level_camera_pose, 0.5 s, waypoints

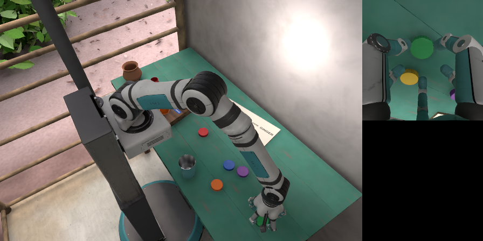R 244 1046 367, 0 100 0, -20 0 98, 69, tips 0 -43 147, 40 -13 147, 25 34 147, -25 35 146, -40 -13 147. Base. Camera 1123, -6 76 65, 100 9 0
R561761342500600500480500598069t500500500i500500500m500500500r500500500l500500500 B500500500

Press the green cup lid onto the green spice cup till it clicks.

R561773342500600500480500598070r500499500
